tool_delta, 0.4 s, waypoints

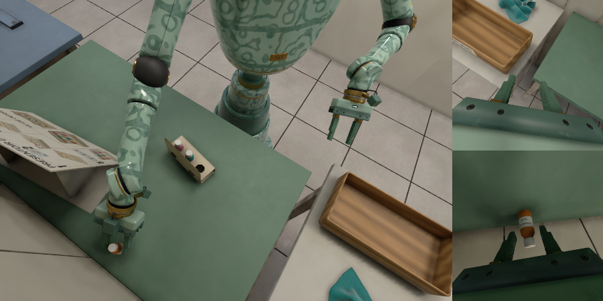R -242 705 51, -22 74 -64, 94 -1 -33, 48. L 420 630 372, -15 68 -71, -98 0 21, 50. Base. Camera 761, 7 89 44, 100 -8 0

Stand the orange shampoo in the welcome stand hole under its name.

R499501504500500500460 L500500500500500500500 B500500500
